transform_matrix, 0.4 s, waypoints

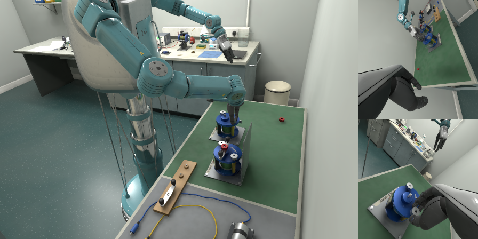R 480 -138 102, 0 -1 -100, 18 98 -1, 16, tips 15 31 124, 24 62 125, 6 62 125. L 459 298 210, 31 14 -94, -42 91 0, 11, tips 16 -28 124, 16 -65 125, 6 -43 74. Base. Camera 459 -999 656, -20 82 -53, 98 18 -9
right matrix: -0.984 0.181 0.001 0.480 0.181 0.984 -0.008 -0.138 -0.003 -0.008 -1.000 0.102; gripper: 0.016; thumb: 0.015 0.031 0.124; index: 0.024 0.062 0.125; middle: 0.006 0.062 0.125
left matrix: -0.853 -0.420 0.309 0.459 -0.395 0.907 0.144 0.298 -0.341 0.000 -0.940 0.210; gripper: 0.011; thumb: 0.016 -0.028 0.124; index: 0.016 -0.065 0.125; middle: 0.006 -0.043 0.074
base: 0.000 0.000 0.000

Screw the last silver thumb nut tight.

right matrix: -0.630 0.777 0.002 0.479 0.777 0.630 -0.001 -0.138 -0.002 0.001 -1.000 0.100; gripper: 0.000; thumb: 0.017 0.045 0.119; index: 0.022 0.053 0.122; middle: 0.006 0.054 0.122
left matrix: -0.853 -0.420 0.310 0.459 -0.395 0.907 0.144 0.297 -0.341 0.000 -0.940 0.210; index: 0.015 -0.065 0.125
